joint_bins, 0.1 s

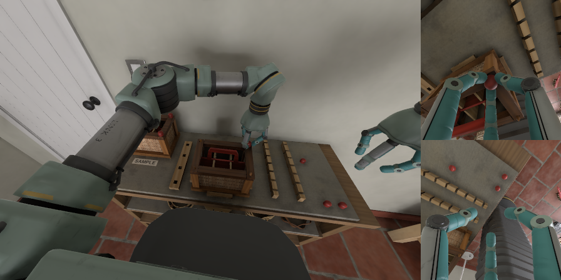R joints 126 71 -105 117 -116 127 1, 376 -377 264, 0 0 -100, -100 -2 0, 51, tips 0 -34 147, 29 17 147, -29 17 147. L joints 100 -2 -95 76 -112 106 -46, 495 -90 169, 0 0 -100, 0 -100 0, 17, tips 0 16 146, 14 -8 146, -15 -8 146. Torso joints 382. Base. Camera 106 7 568, 69 9 -72, 13 -99 0

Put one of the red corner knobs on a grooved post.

128 128 128 128 128 128 128 93 128 128 128 128 128 128 128 128 128 128 128 128 128 128 128 128 36 128 129 128 129 127 128 127 127 128 128 128 128 128
